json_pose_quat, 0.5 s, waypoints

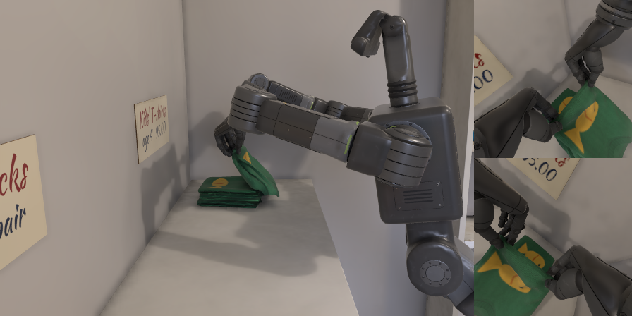R 589 -320 188, -16 3 -99, 92 36 -14, 0, tips 16 36 124, 22 52 126, 2 49 126, -13 47 121, -28 49 109. L 560 -198 188, -6 -28 -96, -98 19 0, 2, tips 17 -33 125, 21 -52 126, 6 -49 126, -12 -47 121, -27 -49 109. Base. Camera 67 1119 459, 34 -92 -21, -94 -34 -3
{"right": {"position": [0.589, -0.320, 0.188], "rotation": [0.073, -0.565, -0.821, 0.033], "gripper": 0.000, "thumb": [0.016, 0.036, 0.124], "index": [0.022, 0.052, 0.126], "middle": [0.002, 0.049, 0.126], "ring": [-0.013, 0.047, 0.121], "little": [-0.028, 0.049, 0.109]}, "left": {"position": [0.560, -0.198, 0.188], "rotation": [0.111, 0.629, -0.765, 0.090], "gripper": 0.002, "thumb": [0.017, -0.033, 0.125], "index": [0.021, -0.052, 0.126], "middle": [0.006, -0.049, 0.126], "ring": [-0.012, -0.047, 0.121], "little": [-0.027, -0.049, 0.109]}, "base": [0.000, 0.000, 0.000]}

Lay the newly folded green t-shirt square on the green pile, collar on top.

{"right": {"position": [0.617, -0.313, 0.166], "rotation": [0.081, -0.564, -0.821, 0.041], "thumb": [0.020, 0.075, 0.103], "index": [0.018, 0.026, 0.113], "middle": [0.005, 0.038, 0.119]}, "left": {"position": [0.588, -0.191, 0.166], "rotation": [0.122, 0.625, -0.766, 0.087], "gripper": 0.000, "thumb": [0.021, -0.074, 0.104], "index": [0.018, -0.026, 0.113], "middle": [0.005, -0.037, 0.119]}}
